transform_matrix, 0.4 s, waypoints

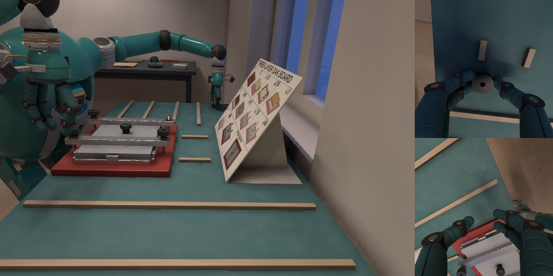R 469 -378 983, 0 -1 -100, -100 5 0, 32, tips 0 -25 145, 12 24 146, -12 24 146. L 530 471 841, 1 0 -100, 48 -88 1, 29, tips 0 24 146, 12 -22 147, -12 -23 147. Base. Camera 927 -777 1178, -31 88 -36, 94 34 4
right matrix: -0.046 -0.999 0.001 0.469 -0.999 0.046 -0.011 -0.378 0.011 -0.002 -1.000 0.983; gripper: 0.032; thumb: 0.000 -0.025 0.145; index: 0.012 0.024 0.146; middle: -0.012 0.024 0.146
left matrix: 0.879 0.477 0.005 0.530 0.477 -0.879 -0.005 0.471 0.002 0.007 -1.000 0.841; gripper: 0.029; thumb: 0.000 0.024 0.146; index: 0.012 -0.022 0.147; middle: -0.012 -0.023 0.147
base: 0.000 0.000 0.000

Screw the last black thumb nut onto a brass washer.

right thumb: 0.000 -0.025 0.146
left matrix: 0.879 0.477 0.005 0.530 0.477 -0.879 -0.005 0.471 0.002 0.007 -1.000 0.848; gripper: 0.010; thumb: 0.000 -0.005 0.132; index: 0.012 -0.001 0.138; middle: -0.012 0.001 0.137
